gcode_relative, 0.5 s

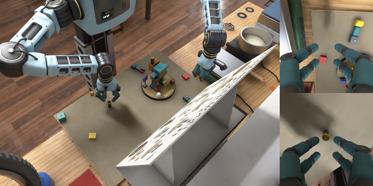R 331 -221 937, 0 0 -100, -69 -73 0, 27, tips 18 -21 131, 19 22 131, -19 21 131, -19 -21 131. L 553 169 986, 0 0 -100, 3 -100 0, 31, tips 19 24 131, 19 -24 131, -19 -23 131, -19 23 131. Base. Camera 853 -526 1796, -42 40 -81, 67 74 2

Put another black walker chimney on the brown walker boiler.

T1 G91 G1 X0.6 Y0.3 Z-23.9 A0.0 B0.0 C0.0 S26.7
T2 G91 G1 X0.0 Y0.0 Z0.0 A0.0 B0.0 C0.0 S31.0
